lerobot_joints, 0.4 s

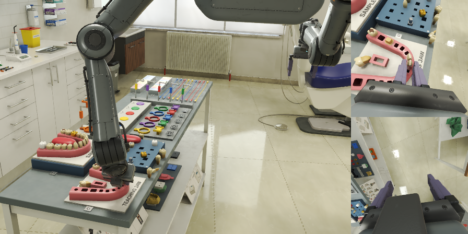R joints 32 -2 -3 69 2 -101 2, 605 -213 305, 0 0 -100, 0 -100 0, 94. L joints -43 33 -65 58 68 4 -115, -71 376 52, 67 13 -73, 12 -99 -7, 19. Torso joints 787. Base. Camera -1032 -28 690, 91 22 -37, 24 -97 3
{"right_j1.pos": 31.9, "right_j2.pos": -1.7, "right_j3.pos": -3.5, "right_j4.pos": 69.2, "right_j5.pos": 2.1, "right_j6.pos": -101.1, "right_j7.pos": 1.8, "right_grip.pos": 100, "left_j1.pos": -42.8, "left_j2.pos": 33.1, "left_j3.pos": -65.0, "left_j4.pos": 58.2, "left_j5.pos": 67.6, "left_j6.pos": 3.8, "left_j7.pos": -115.2, "left_grip.pos": 20, "t1.pos": 786.7, "forward.pos": 0.0, "left.pos": 0.0, "turn_left.pos": 0.0}

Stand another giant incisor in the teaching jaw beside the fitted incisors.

{"right_j1.pos": 32.0, "right_j2.pos": -1.7, "right_j3.pos": -3.5, "right_j4.pos": 69.1, "right_j5.pos": 2.1, "right_j6.pos": -101.1, "right_j7.pos": 1.8, "right_grip.pos": 100, "left_j1.pos": -45.8, "left_j2.pos": 39.0, "left_j3.pos": -65.5, "left_j4.pos": 70.0, "left_j5.pos": 68.7, "left_j6.pos": 0.1, "left_j7.pos": -116.7, "left_grip.pos": 20, "t1.pos": 786.7, "forward.pos": 0.0, "left.pos": 0.0, "turn_left.pos": 0.0}
